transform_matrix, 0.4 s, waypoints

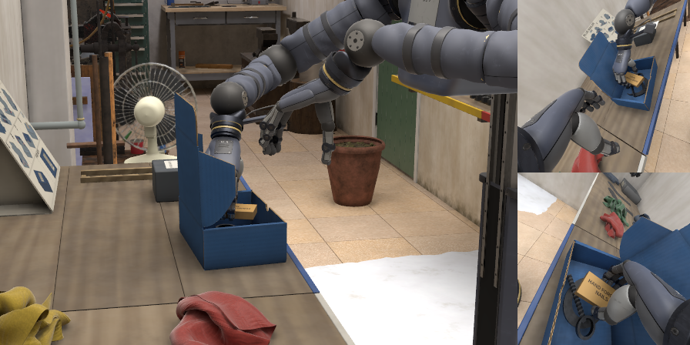R 494 -18 898, 0 0 -100, 34 94 0, 45, tips 15 16 124, 21 76 125, 4 76 125, -13 75 122, -28 74 109. L 419 204 1056, 6 -6 -100, -73 68 -9, 79, tips 15 0 124, 21 -94 125, 4 -94 126, -13 -95 122, -27 -94 107. Base. Camera 817 1547 1372, -23 -94 -24, -97 24 0
right matrix: -0.940 0.342 -0.002 0.494 0.342 0.940 -0.003 -0.018 0.001 -0.004 -1.000 0.898; gripper: 0.045; thumb: 0.015 0.016 0.124; index: 0.021 0.076 0.125; middle: 0.004 0.076 0.125; ring: -0.013 0.075 0.122; little: -0.028 0.074 0.109
left matrix: -0.682 -0.729 0.064 0.419 -0.732 0.679 -0.058 0.204 -0.001 -0.087 -0.996 1.056; gripper: 0.079; thumb: 0.015 0.000 0.124; index: 0.021 -0.094 0.125; middle: 0.004 -0.094 0.126; ring: -0.013 -0.095 0.122; little: -0.027 -0.094 0.107
base: 0.000 0.000 0.000

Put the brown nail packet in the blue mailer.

right matrix: -0.941 0.338 0.001 0.498 0.338 0.941 0.000 -0.018 0.000 0.001 -1.000 0.863; gripper: 0.031; thumb: 0.015 0.028 0.122; index: 0.021 0.069 0.124; middle: 0.004 0.074 0.125; ring: -0.012 0.073 0.121; little: -0.028 0.073 0.109
left matrix: -0.682 -0.729 0.064 0.419 -0.732 0.679 -0.058 0.203 -0.001 -0.087 -0.996 1.057; middle: 0.004 -0.094 0.125; little: -0.027 -0.096 0.107
